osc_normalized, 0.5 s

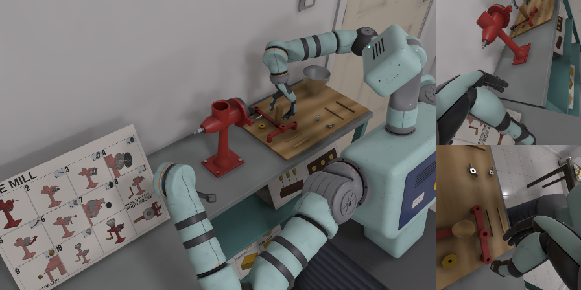R 490 -47 943, 20 30 -93, -87 -39 -31, 38, tips 13 14 104, 20 65 105, 5 65 105. L 336 446 984, 0 0 -100, -77 64 0, 81, tips 13 10 103, 18 -89 104, 3 -89 105. Base. Camera -236 818 1779, 58 -47 -67, -63 -77 0

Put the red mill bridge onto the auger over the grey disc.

[-0.041, -0.139, -0.173, -0.362, 0.304, -0.276, 0.05, 0.000, 0.000, 0.000, 0.000, 0.000, 0.000, 0.000, 0.000, 0.000, 0.000, 0.000, 0.000, 0.000, 0.000, 0.000, -1.00, 0.000, 0.000, 0.000, 0.000, 0.000, 0.000, 0.000, 0.000, 0.000, 0.000, 0.000, 0.000]
